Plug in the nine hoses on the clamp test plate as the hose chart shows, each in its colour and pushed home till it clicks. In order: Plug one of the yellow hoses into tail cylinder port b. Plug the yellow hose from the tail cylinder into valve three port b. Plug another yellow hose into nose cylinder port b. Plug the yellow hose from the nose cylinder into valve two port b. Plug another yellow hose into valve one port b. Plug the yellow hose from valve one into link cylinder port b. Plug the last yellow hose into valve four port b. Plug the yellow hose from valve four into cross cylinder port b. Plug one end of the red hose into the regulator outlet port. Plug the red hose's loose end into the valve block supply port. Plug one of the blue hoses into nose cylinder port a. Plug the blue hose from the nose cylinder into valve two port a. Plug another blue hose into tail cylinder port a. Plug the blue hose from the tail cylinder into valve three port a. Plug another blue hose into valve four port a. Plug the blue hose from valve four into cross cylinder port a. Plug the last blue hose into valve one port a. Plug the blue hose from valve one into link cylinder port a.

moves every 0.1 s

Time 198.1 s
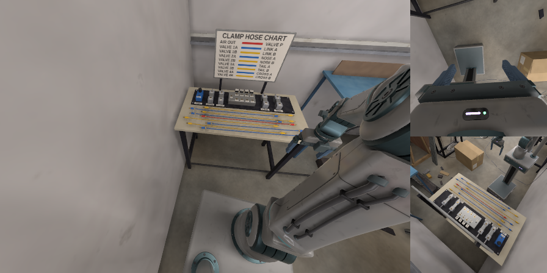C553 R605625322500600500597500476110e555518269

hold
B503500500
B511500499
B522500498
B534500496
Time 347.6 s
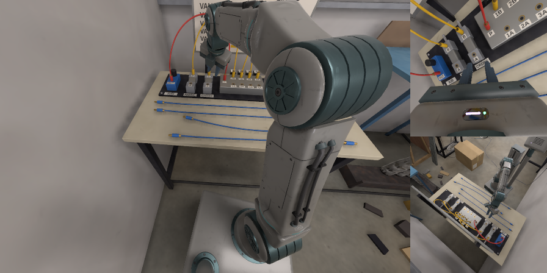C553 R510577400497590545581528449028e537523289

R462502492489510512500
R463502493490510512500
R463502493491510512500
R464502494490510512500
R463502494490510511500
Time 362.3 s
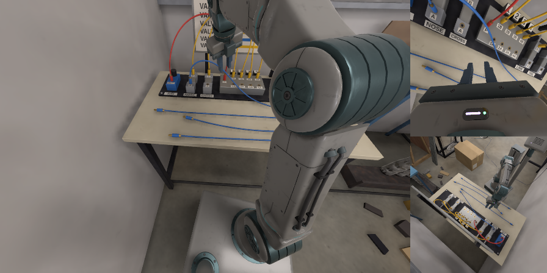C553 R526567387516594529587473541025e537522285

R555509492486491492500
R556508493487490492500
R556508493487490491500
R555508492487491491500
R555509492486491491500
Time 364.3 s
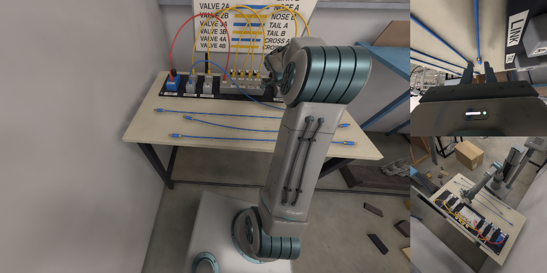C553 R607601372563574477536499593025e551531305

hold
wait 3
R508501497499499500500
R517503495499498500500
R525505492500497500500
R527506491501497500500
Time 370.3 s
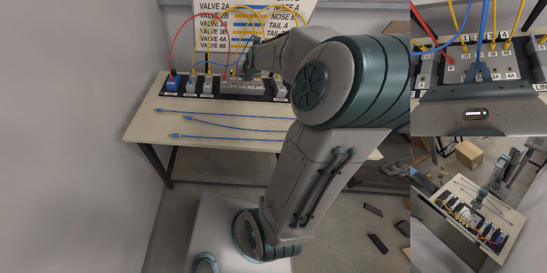C553 R551588412507567574600499491013e544521285

R501502500
hold
R500501500
hold
hold
hold
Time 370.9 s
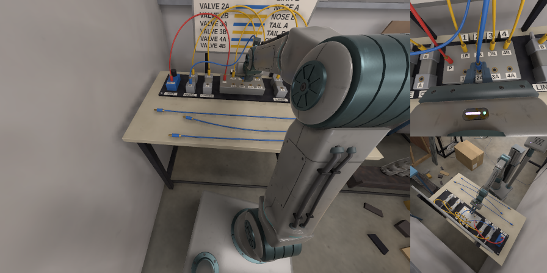C553 R551588412507567574600499491013e544522286

R500505500
R500510500
R501511500
R500508500
R500507500
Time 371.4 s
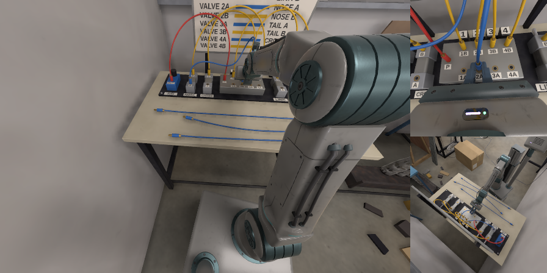C553 R551592412507567574600499491013e544522287

R500507500
hold
hold
R500503500
hold
R500504500
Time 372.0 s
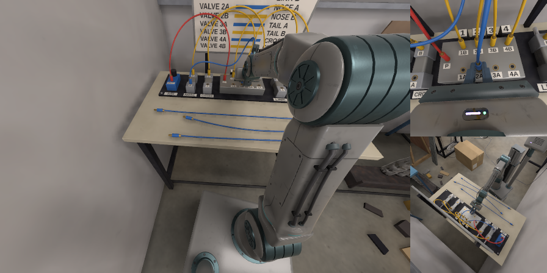C553 R552594413507566575600499491013e544522288

R500508501
R500513501
R500515501
R500517501
R500519502
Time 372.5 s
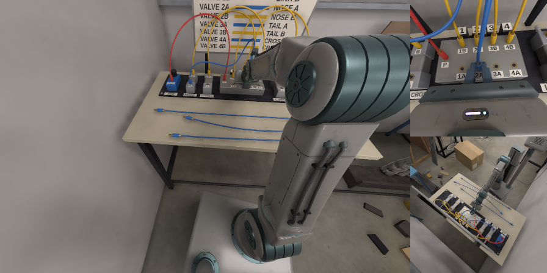C553 R552597413507565576600499491014e544522289

R500518502
R500517502
hold
hold
R500511501
R500506501
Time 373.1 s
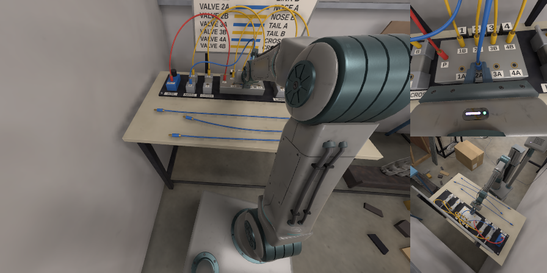C553 R551596413507565576600499491013e544522289

R500501501
R500498500
R500497500
hold
hold
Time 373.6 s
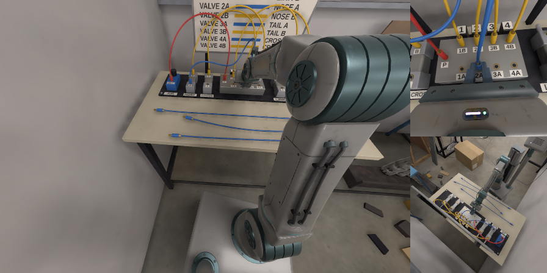C553 R552596412507567574600499491013e544522288

R500497500501500501515
R500498500
hold
hold
R500497495
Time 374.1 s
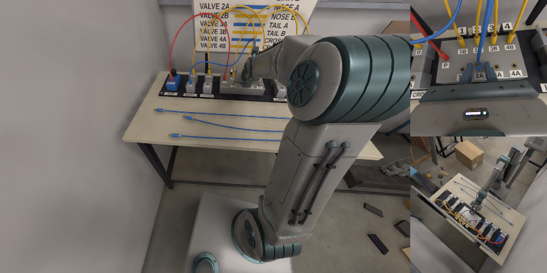C553 R551596412506566574600500491028e544522288

R500489487
R499481479498499498500
R498476476496497496500
R497474474493494494500
R499473472490491492500
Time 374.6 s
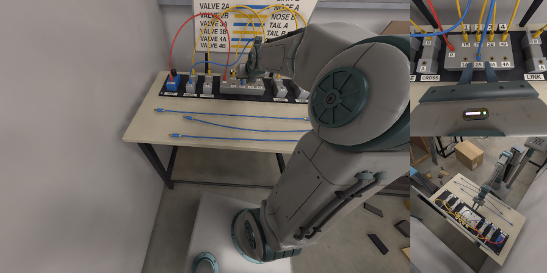C553 R551584400507571570600493498028e545519277

R503475472489489491500
R510480472488489490500
R519486471488489490500
R527491469488489490500
R533495468488489490500
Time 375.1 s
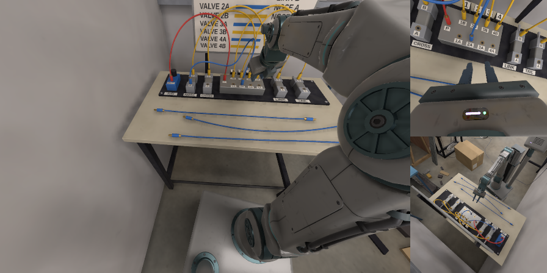C553 R560576384508583554595477521028e547517266

R537499469488489490500
R539501470488489490497
R539501470488489490497
R537501471488489490500
R537502471488490489500
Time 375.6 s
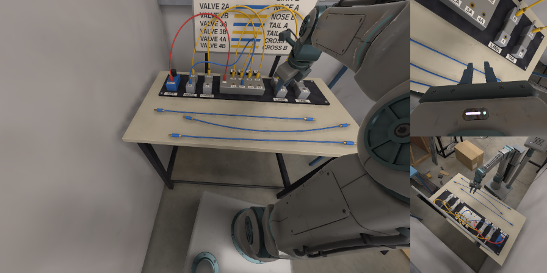C553 R580576368515592537582468547025e549517262

R538502471488490489500
R538501471488489490500
R538501472488489490500
R537501471488489490500
R537501471489490490500
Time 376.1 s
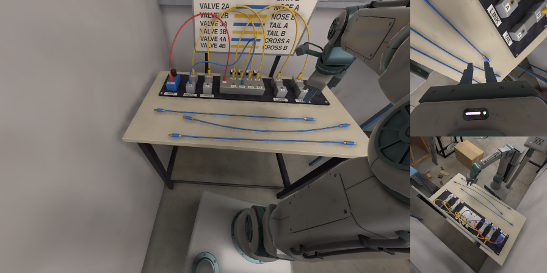C553 R598577354525594522566466567025e550517260

R538500471489490489500
R538500471488489489500
R538501471488489490500
R537502472488489490500
R535503473488490489500
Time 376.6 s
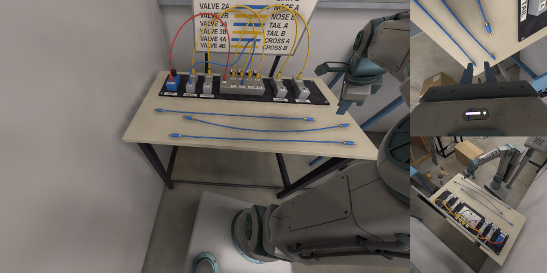C553 R620577336541591508542474587025e550517258

R532507476489490489500
R528512479489489490500
R523519483489489490500
R517525488488489489500
R512531492488490489500
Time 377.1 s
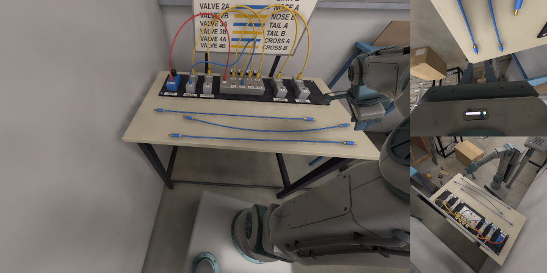C553 R633587327557582499519488597025e551516258

R507536495489490490500
R503534498491491492500
R501525500494494494500
R500515500496496496500
R500508500
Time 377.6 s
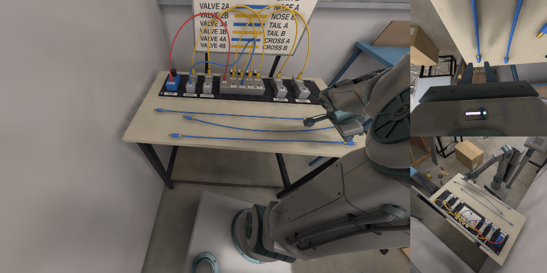C553 R634601326567574496506500600025e552517263

hold
R500501500
hold
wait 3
R508502499
R517504499500501500500
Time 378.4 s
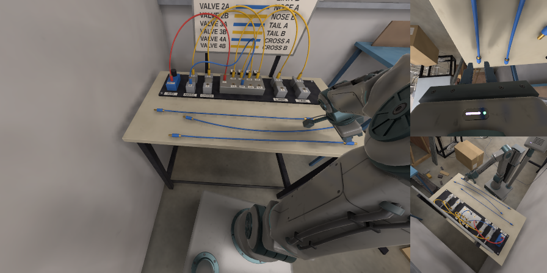C553 R635602326567574496506499600025e552517264

R523506499500503500500
R524508499500503500500
R518511499
R509515500500501500495e502503516
R502516500
